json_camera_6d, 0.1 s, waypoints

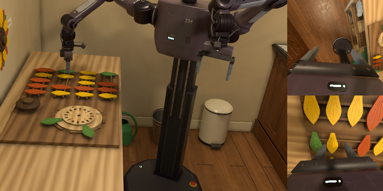R -444 -159 2111, -10 88 46, 21 47 -86, 60. L 275 -87 1429, -10 88 47, -92 -25 29, 110. Base. Camera 980, 10 -88 -46
{"right": {"position": [-0.444, -0.159, 2.111], "rotation": [0.972, -0.015, 0.233, 0.213, 0.470, -0.856], "gripper": 0.060}, "left": {"position": [0.275, -0.087, 1.429], "rotation": [-0.371, 0.401, -0.837, -0.923, -0.254, 0.288], "gripper": 0.110}, "base": [0.000, 0.000, 0.000]}

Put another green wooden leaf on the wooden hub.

{"right": {"position": [-0.459, -0.180, 2.150], "rotation": [0.990, 0.037, 0.134, 0.101, 0.469, -0.877], "gripper": 0.060}, "left": {"position": [0.275, -0.087, 1.428], "rotation": [-0.371, 0.400, -0.838, -0.923, -0.255, 0.287], "gripper": 0.110}, "base": [0.000, 0.000, 0.000]}
